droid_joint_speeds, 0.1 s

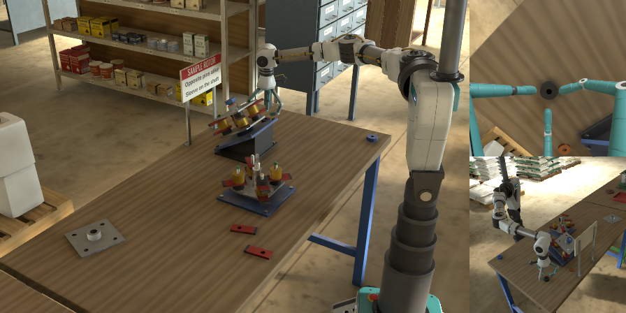R joints 82 64 -91 61 91 -79 -91, 574 -658 19, 0 0 -100, 4 100 0, 47, tips 0 -30 168, 25 15 167, -26 15 167. Torso joints 334. Base. Camera 317 1476 988, 16 -86 -48, -98 -18 -1

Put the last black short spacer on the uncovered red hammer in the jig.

[-0.16, -0.07, 0.02, -0.10, 0.01, 0.14, -0.03, 0.74, 0.000, 0.000, 0.000, 0.000, 0.000, 0.000, 0.000, 0.000, 0.000, 0.000, 0.000, 0.000, 0.00]
